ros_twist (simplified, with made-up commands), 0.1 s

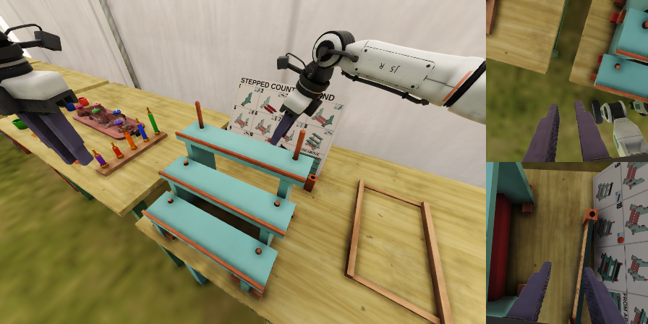R 614 -86 210, 18 27 -95, 83 -56 0, 46. L 412 369 283, 0 1 -100, -4 -100 -1, 23. Base. Head 3 43. Camera 153 4 532, 72 4 -69, 5 -100 0

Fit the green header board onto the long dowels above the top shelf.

right_twist: {linear: {x: 0.045, y: -0.097, z: -0.206}, angular: {x: 0.03, y: -0.07, z: -0.01}}
right_gripper: {position: 0.046}
left_twist: {linear: {x: 0.000, y: 0.000, z: 0.000}, angular: {x: 0.00, y: 0.00, z: 0.00}}
left_gripper: {position: 0.023}
cmd_vel: {linear: {x: 0.000, y: 0.000}, angular: {z: 0.00}}
head: {pan: 0.00, tilt: 0.00}
